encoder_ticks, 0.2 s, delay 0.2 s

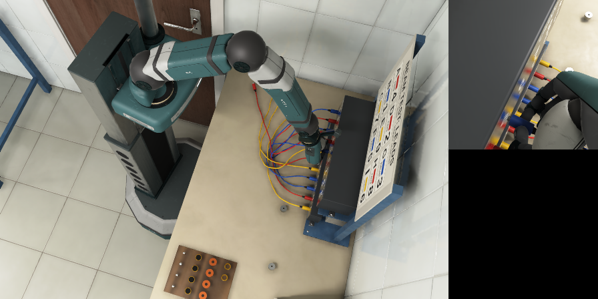R joints -13 49 103 9 107, 613 157 1043, 28 66 -70, 15 -75 -64, 1, tips 17 35 105, 18 58 108, 6 45 63. Torso joints 877. Base. Camera 575 -499 2420, -18 33 -93, 88 47 -1
1899,2607,3222,2153,3261,1,17,35,105,18,58,108,6,45,63,877,0,0,2048

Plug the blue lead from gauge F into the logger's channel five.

1898,2615,3202,2161,3260,0,21,49,98,23,41,97,6,45,62,877,0,0,2048
